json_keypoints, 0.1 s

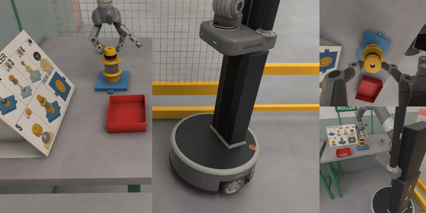R 652 33 1028, 0 0 -100, -100 -1 0, 46, tips 0 -36 176, 30 122 160, 0 33 178, -30 121 160. Camera 850 1088 1490, -31 -75 -59, -93 37 1
{"arm": {"points": [651.5, 32.6, 1147.7, 684.6, 33.1, 1027.8, 618.8, 32.7, 1027.7], "thumb": [0.0, -36.4, 175.7], "index": [30.3, 121.7, 159.5], "middle": [0.0, 32.7, 177.7], "ring": [-30.3, 120.9, 160.1]}}

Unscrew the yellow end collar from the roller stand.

{"arm": {"points": [652.0, 32.0, 1147.8, 676.5, 37.9, 1027.8, 627.6, 26.7, 1027.7], "thumb": [0.0, -13.7, 168.6], "index": [30.3, 113.7, 165.5], "middle": [0.0, -1.8, 164.9], "ring": [-30.3, 113.1, 165.9]}}
